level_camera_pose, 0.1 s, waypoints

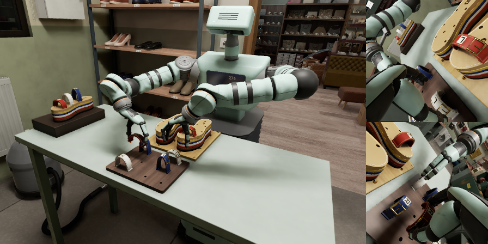R -155 386 729, -5 99 -9, 87 -1 -48, 57, tips 14 7 105, 17 78 107, 3 77 105. L -12 382 711, -5 100 -8, 87 1 -50, 72, tips 12 3 104, 17 -82 105, 3 -82 105. Base. Camera 473, 1 40 92, 100 -3 0
R461596432495599491587499452057t500500500i500500500m500500500 L497596428495600492587501450072t500500500i500500500m500500500 B500500500

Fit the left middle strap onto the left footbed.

R469589452496600491588499452043t500527495i500487501m500486498 L495607426494599492588501452072t499501500
